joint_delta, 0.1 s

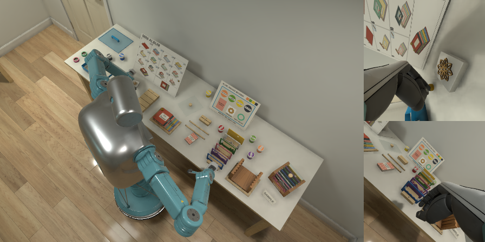R joints 35 102 -65 135 41 -28 47, 328 -361 972, 0 0 -100, 95 30 0, 11, tips 15 33 125, 22 60 126, 4 60 125. L joints 59 76 -112 95 9 -64 91, 315 613 821, -26 53 -81, -87 -49 -5, 0, tips 21 -44 80, 17 -47 124, 6 -43 74. Torso joints 380. Base. Camera -90 -664 2438, 28 40 -87, 82 -57 1

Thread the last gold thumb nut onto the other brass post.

R500501500500500501500501t500499500i500500500m500500500 L517520512542512475472500t501499500i499495501m500500500 B500500500
